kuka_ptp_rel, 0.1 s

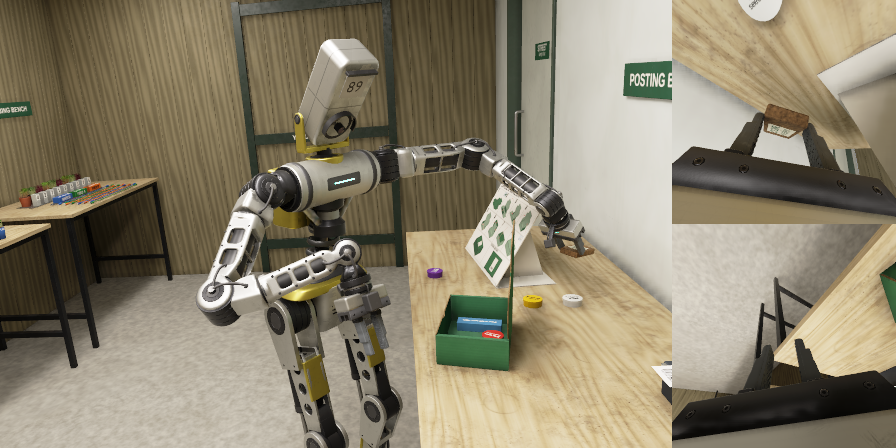R joints 27 48 -41 128 37 -97 58, 401 -216 927, 37 -3 -93, 9 100 0, 30. L joints 95 66 -121 79 58 -74 108, 457 585 940, 4 62 -78, -99 11 4, 55. Torso joints 470. Base. Camera 1137 -961 1476, -72 65 -25, 68 73 -8

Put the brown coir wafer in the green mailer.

R: PTP_REL {A1 0.07, A2 0.06, A3 0.11, A4 0.13, A5 0.16, A6 -0.13, A7 0.02}
L: PTP_REL {A1 2.92, A2 2.07, A3 1.05, A4 5.42, A5 2.49, A6 -3.37, A7 -2.36}
L: GRIP(51.3)
SET_torso({t1 -1.0})
